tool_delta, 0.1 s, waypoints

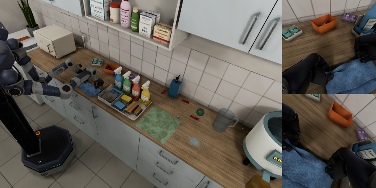R -344 1170 1257, -18 95 -24, 56 30 78, 0, tips 15 38 123, 16 55 124, 7 45 62, -10 43 56, -22 42 51. L -462 1167 1331, 23 84 -49, -55 -30 -78, 0, tips 16 -36 124, 17 -55 125, 7 -45 63, -10 -43 56, -22 -42 51. Base. Camera 1197, 5 70 72, 100 -7 0

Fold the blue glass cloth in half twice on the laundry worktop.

R499497501500500500501t501501499i501500500m500500503r500499502l501499502 L500503500t500497498i500503498m500500501r500500502l501501502 B500501500
